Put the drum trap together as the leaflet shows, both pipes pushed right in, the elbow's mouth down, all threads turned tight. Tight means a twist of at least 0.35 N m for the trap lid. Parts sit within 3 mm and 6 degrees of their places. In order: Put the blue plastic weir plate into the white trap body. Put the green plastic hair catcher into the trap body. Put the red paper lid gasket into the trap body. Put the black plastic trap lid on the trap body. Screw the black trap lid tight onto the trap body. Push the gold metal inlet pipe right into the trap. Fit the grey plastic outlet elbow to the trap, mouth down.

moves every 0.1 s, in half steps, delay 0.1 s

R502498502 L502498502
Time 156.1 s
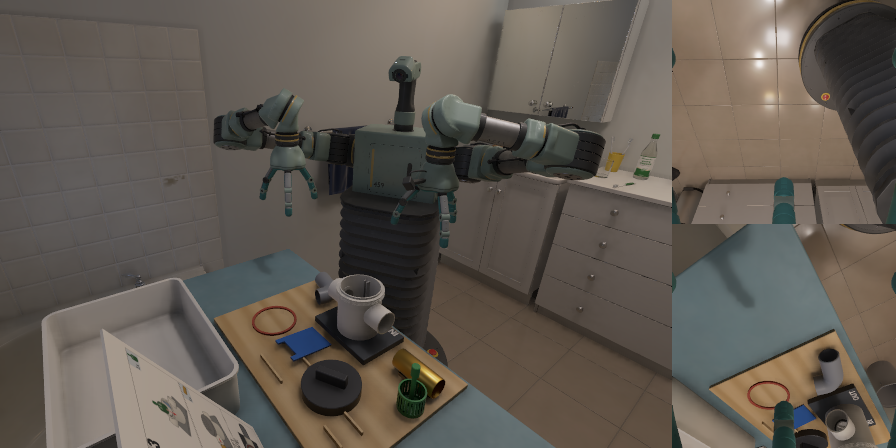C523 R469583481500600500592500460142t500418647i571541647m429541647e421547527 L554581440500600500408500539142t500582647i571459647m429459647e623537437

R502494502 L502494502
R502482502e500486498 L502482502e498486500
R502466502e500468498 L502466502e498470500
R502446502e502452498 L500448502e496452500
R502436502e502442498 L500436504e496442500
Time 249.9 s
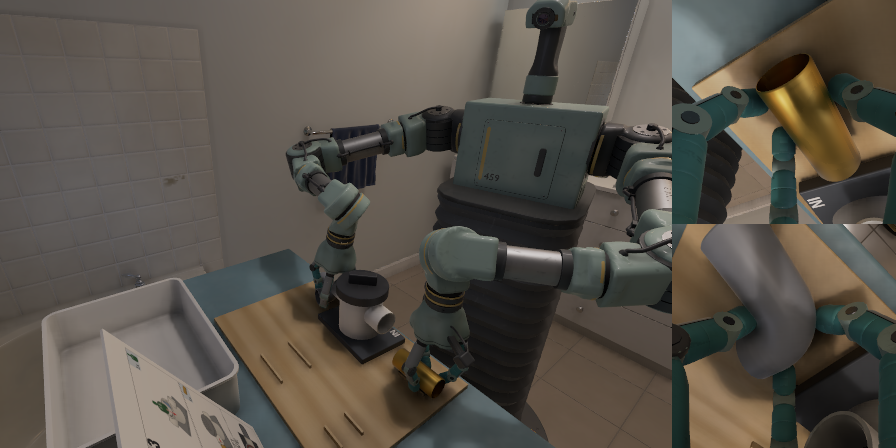C523 R497622429486598513571519433044t500471647i527515646m473516646e481557487 L543621370500600500420500440038t500541647i516490647m482489647e612557354

Rt500505498i493496498m507496498 Li494504499
Rt500510496i488493495m512493495 Li494505499
Rt500511496i487492495m513492495 Li493505499
Rt500512496i488492495m513491495 Lt500497499i496504497m504502498
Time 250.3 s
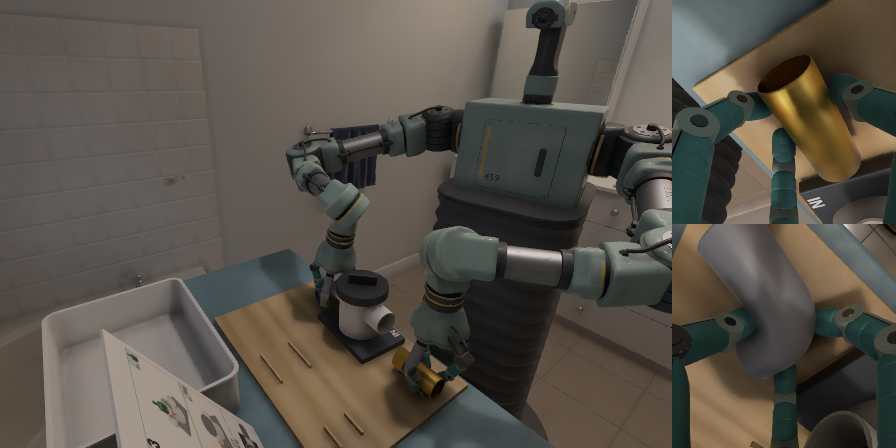C523 R497622429486598513571519433040t500472646i523515645m476515646e481557487 L543621370500600500420500439036t500541647i512491648m481489647e612557354

Rm511491495 Lt500492498i492507494m509505496
Rt500512496i490492496 Lt500488497i489510491m514508493
Rm510490496 Lt500487497i489510492
Lt500487497i491510494m506506497
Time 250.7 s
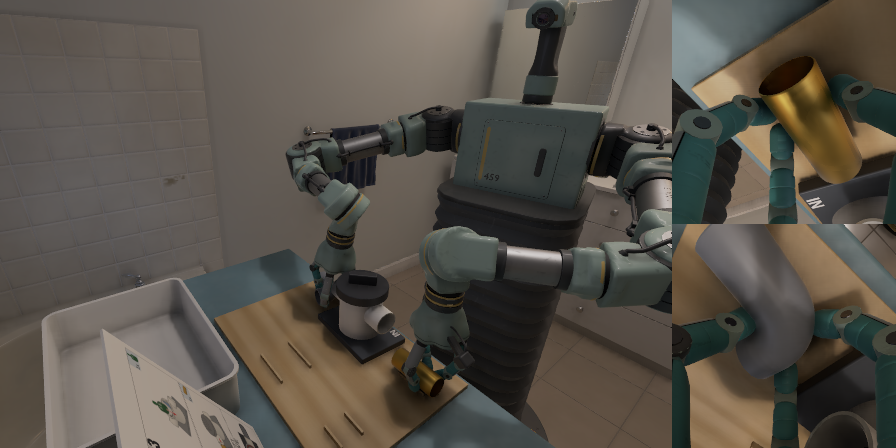C523 R497622429486598513571519433039t500472646i523514645m477515646e481557487 L543621370500600500420500440025t500540646i506493644m491492643e612557354

Lt500488498i492509495m505506497
hold
hold
Ri492491496m510490495e504514498
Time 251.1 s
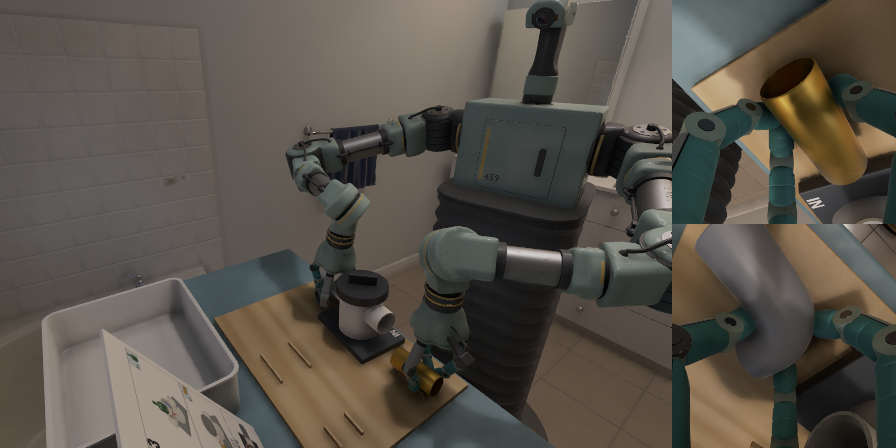C523 R497622429486598513571519433039t500472646i523514645m476515646e481557487 L543621370500600500420500440024t500541647i504493644m491493643e612557354

Re506524500
R502492502 L502492500
R500474506 L502478500498502500500
R495454512 L500458502494502498500
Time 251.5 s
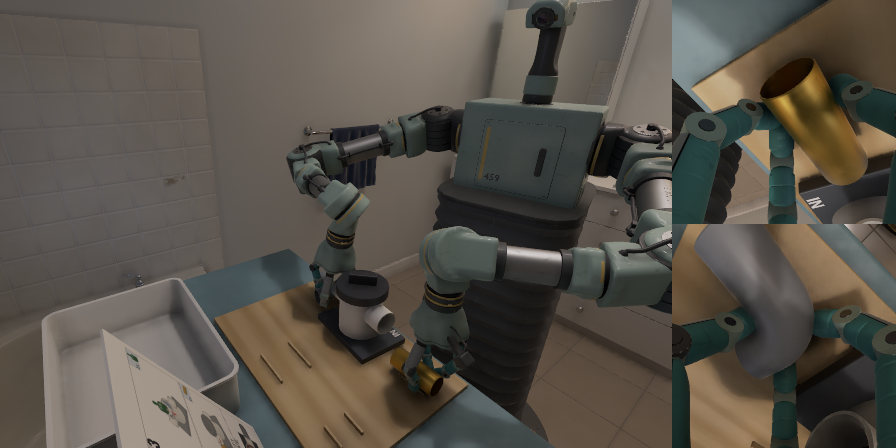C523 R497621429486598513571519433039t500472647i523514645m476514646e482559488 L543621370500600500420500440024t500541647i504493644m491493643e612556354

R493434518498498500500e487452515 L491436507485506491500
R490426521498492500500m509489495e486450521 L485424517477508482500
R490432523492474497500e487454539 L478426522471510480500
R490444525484450495500 L478438522473508480500
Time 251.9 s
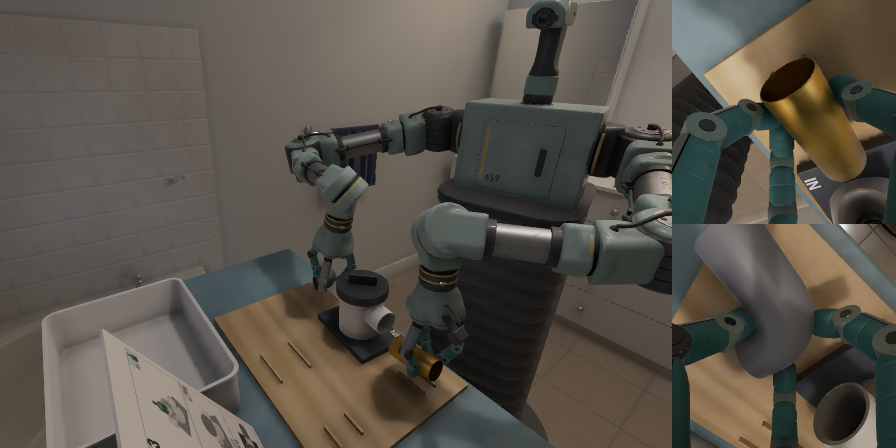C523 R496612431486598511573518434039t500472647i523514645m476514646e480554490 L542612371505600492418500442024t500541647i504493644m491493643e608550355

R488456527476424494500 L487458515481506487500
R490464529470404498500
R490472529465390505500
R492476529461380513500i493491496
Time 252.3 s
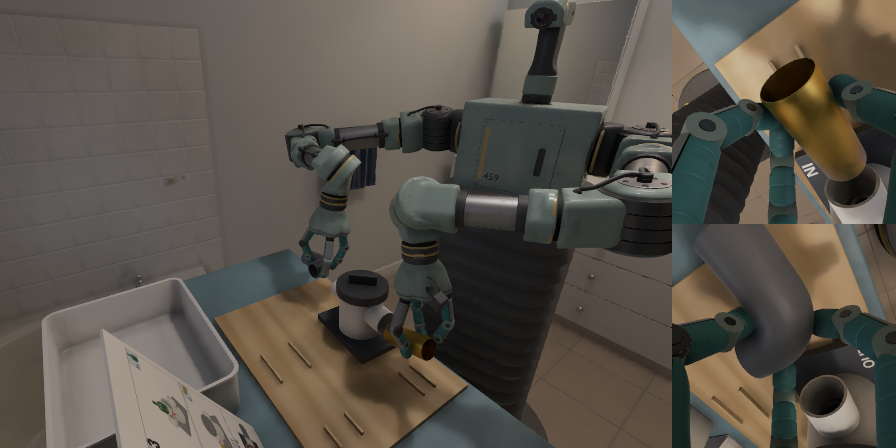C523 R493606435488599490596509473039t500472647i523514645m476514646e479549508 L539606373512597481417500445024t500541647i504493644m491493643e598540360

R492480529458376523500
R492480529456376531500
R490482529455378541500
R490482529452382551500
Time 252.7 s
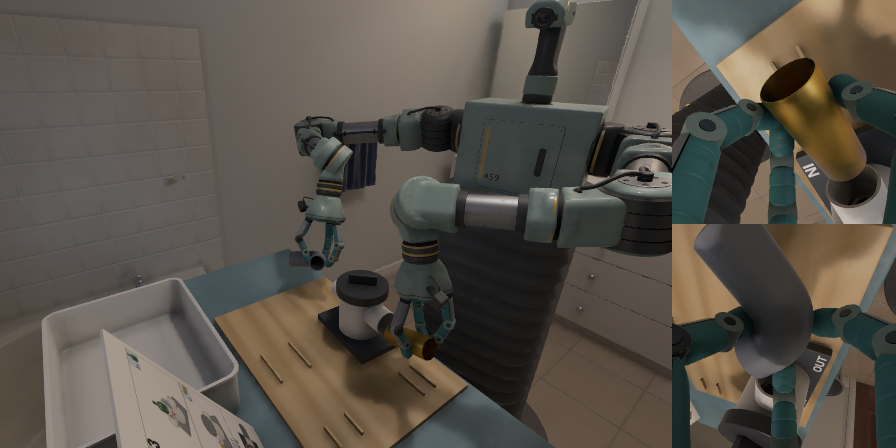C523 R491603439491591460591524534039t500471647i523513645m476514646e484546532 L539606373512597481417500445024t500541647i504493644m491493643e598540360

R490482529451386561500i493492497m508489495
R490482527449392568500
R492482527448398576500
R492482525450410578500
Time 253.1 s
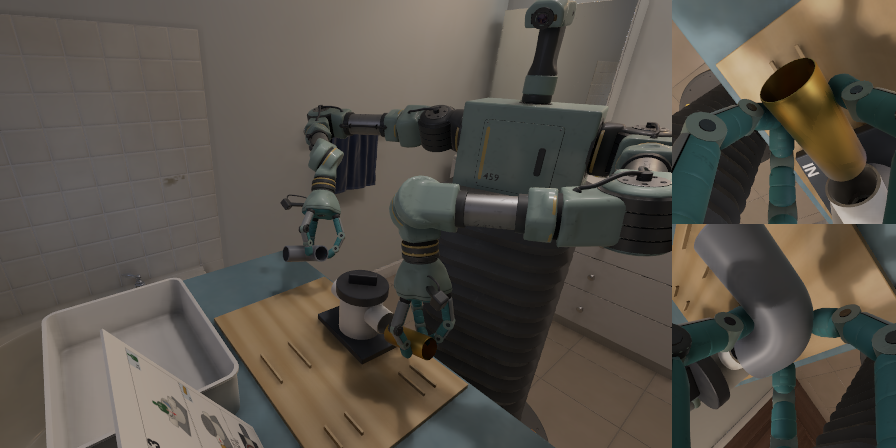C523 R490601443495575434544561566039t500471647i523513645m476514646e493538550 L539606373512597481417500445024t500541647i504493644m491493643e598540360

R492484521459432565500
R495488514472458546500 Lt500487497i495509495
R499492508482474531500
R502494504486484521500t500513495i494492497m508489496
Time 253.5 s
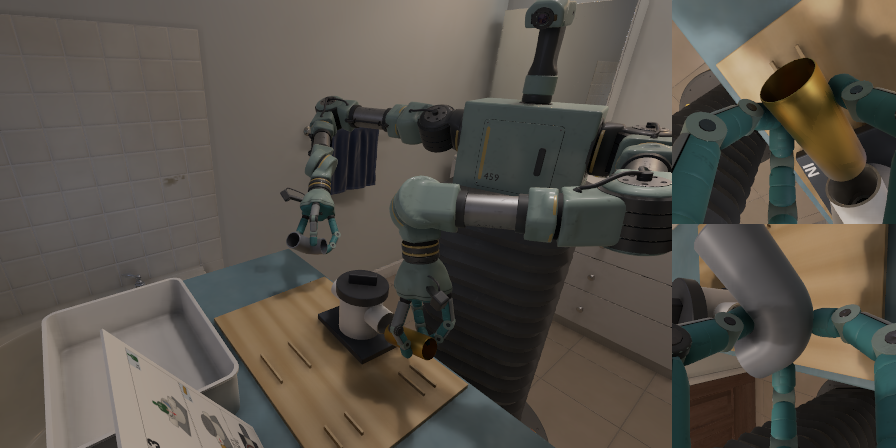C523 R488599445497560420503580560039t500471647i523513646m476514646e497534556 L539606373512597481417500445024t500541647i504493644m491493643e598540360

R502494504489486519500
R502494504491488517500
R504496504491486517500
R504496504491486517500
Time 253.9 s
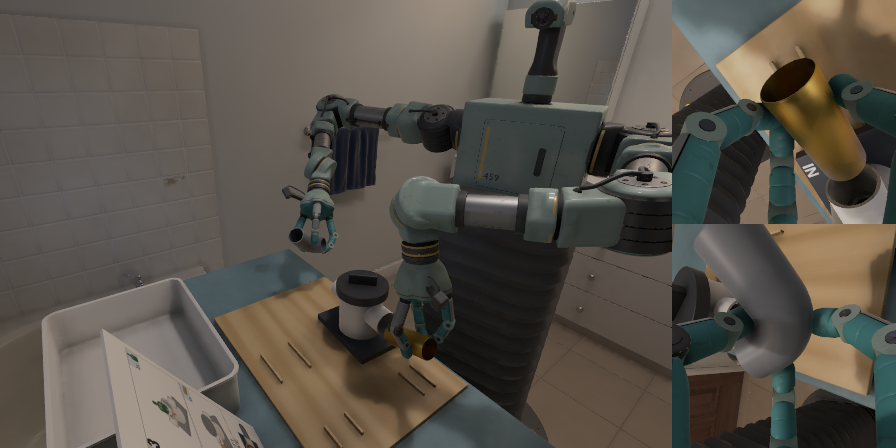C523 R488598446498555417491583555039t500471647i523513646m476514646e498533557 L539606373512597481417500445024t500541647i504493644m491493643e598540360

R504496504489486517500 L502496500
R500496504491490519500
R498496504491490519500i495491498e493482489 Le496500502
R499494508484482531500
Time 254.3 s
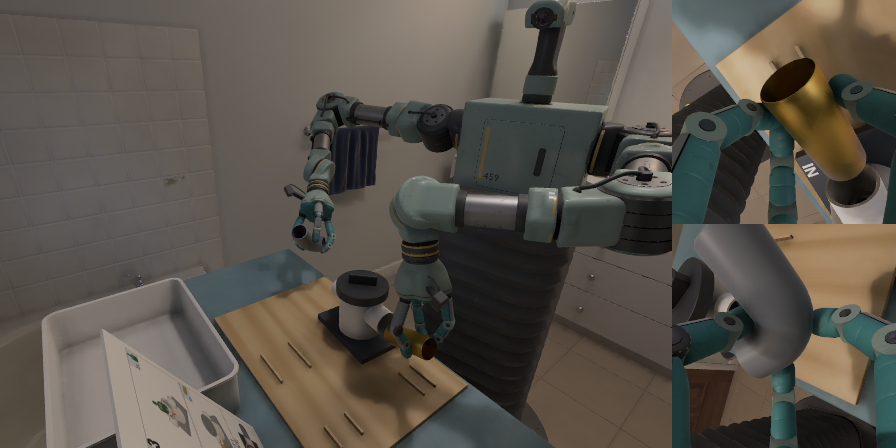C523 R487598447498551414479584550039t500471647i523513646m476514646e498531557 L539606373512597481417500445024t500541647i504493644m491493643e598540360

R499492512470468556500
R501490516460460575500
R501490518458460581500
R501490518462468573500
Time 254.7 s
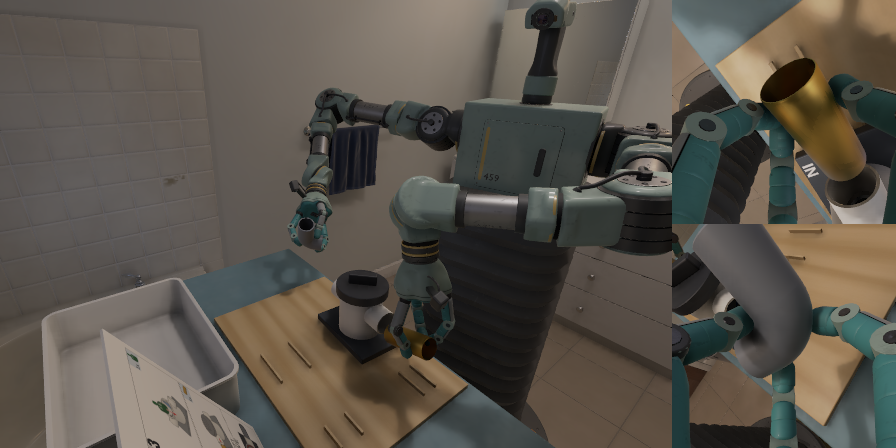C523 R486596448499535406445578529039t500471647i524513646m476513646e497529556 L539606373512597481417500445024t500541647i504493644m491493643e598540360

R501492514470478558500
R501494510479486541500
hold
hold
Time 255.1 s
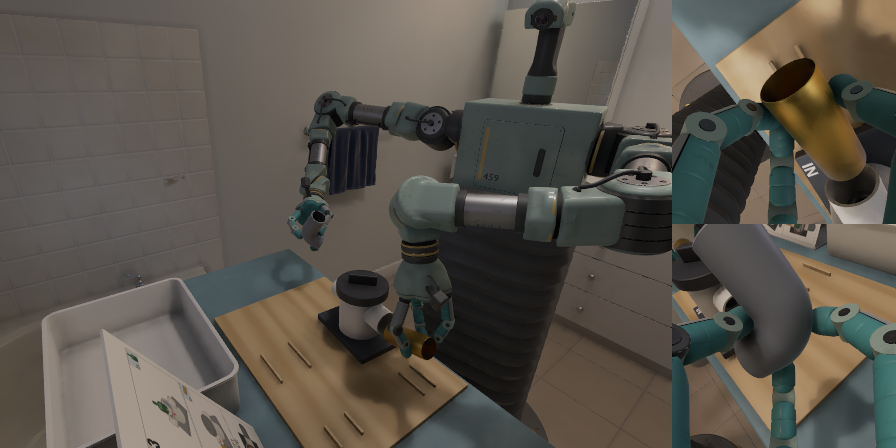C523 R486595450502522402424563513039t500471647i524513646m476513646e497532555 L539606373512597481417500445024t500541647i504493644m491493643e598540360

R504496500
hold
Li496509496
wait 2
R506502496503508516500 L499500508510502507500
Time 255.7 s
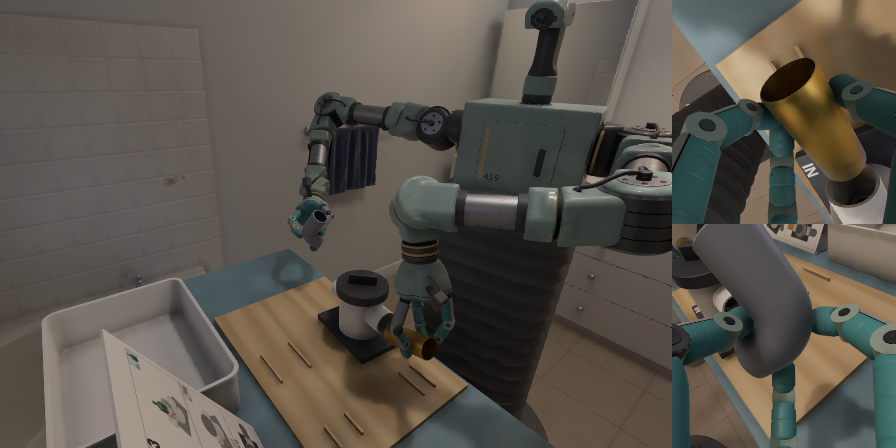C523 R486595450502521402423562512039t500471647i524513646m476513646e497532555 L539606373512597481417500445024t500541647i504493644m491493643e598540360

R509508493508514531500 L497502514517504511500
R513512489511520541500 L497502516517504509500
R515514487515520545500 L497500514512504507500
R515516487515520547500 L497500512
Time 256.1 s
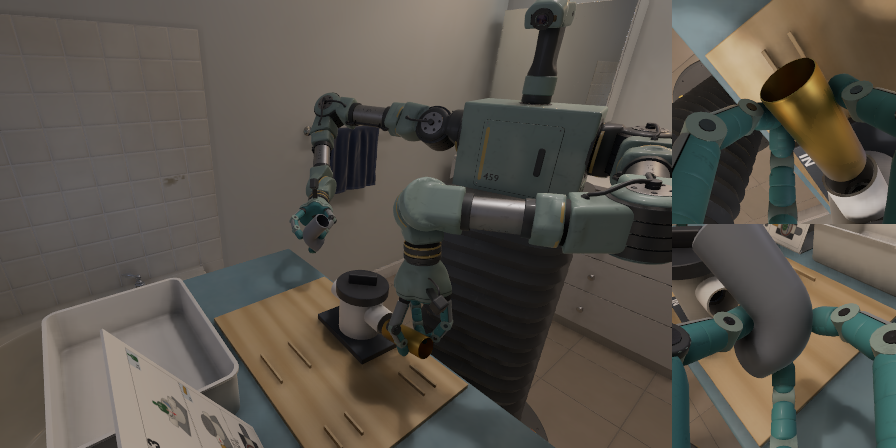C523 R486597448489525404415547522039t500471647i524513646m476513646e497533556 L538607375508599489415501447024t500541647i504493644m491493643e600543359

R515520485516522551500 L497496510
R515522485518524554500 L499494508
R515526483520526560500 L500490504
R515530483523528566500 L502488502
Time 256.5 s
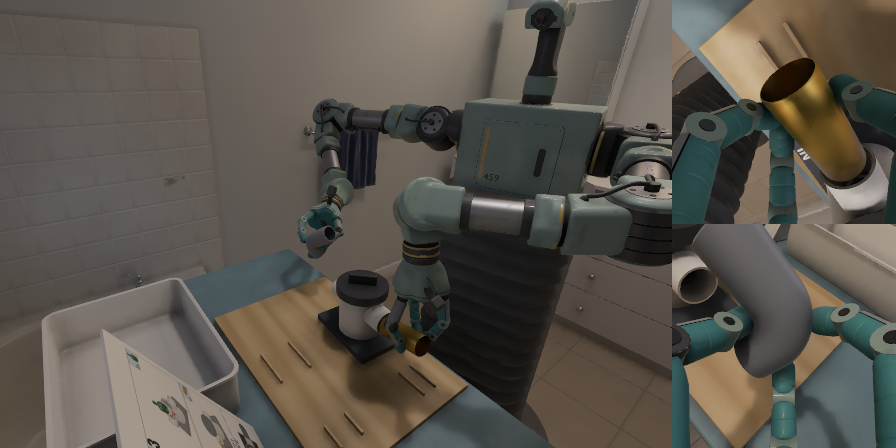C523 R488600446470527408409520535039t500471647i524513646m476513646e495540553 L538607376507599490415501447024t500541647i504493644m491493643e600543359

R517532481525532570500 L502486502
R517534481527534572500e486628441 L500490504502500502500
R517534481529536572500e495642427 L500494506506500504500
R518532479529536574500e506648420 L497500508510500507500i494508495
